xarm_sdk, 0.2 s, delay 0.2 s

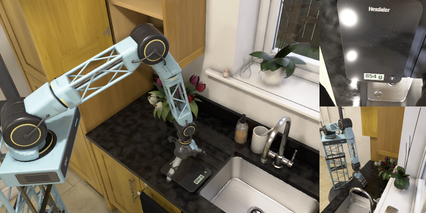R 613 227 75, -2 -2 -100, 71 71 -3, 152, tips 0 -119 156, 30 118 161, 0 118 161, -30 118 161. Camera 546 -774 1314, -2 77 -64, 100 -3 -8
arm.set_servo_cartesian([613.2, 227.2, 75.0, -178.1, -0.1, 135.1])
arm.set_gripper_position(850)
arm.move_thumb(0.0, -119.3, 156.0)
arm.move_index(30.3, 118.0, 160.5)
arm.move_middle(0.0, 118.0, 160.5)
arm.move_ring(-30.3, 118.0, 160.5)

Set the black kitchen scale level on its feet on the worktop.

arm.set_servo_cartesian([608.7, 223.3, 30.0, -178.4, 0.0, 135.1])
arm.move_thumb(0.0, -120.3, 155.5)
arm.move_index(30.3, 117.8, 160.4)
arm.move_middle(0.0, 117.8, 160.4)
arm.move_ring(-30.3, 117.8, 160.4)
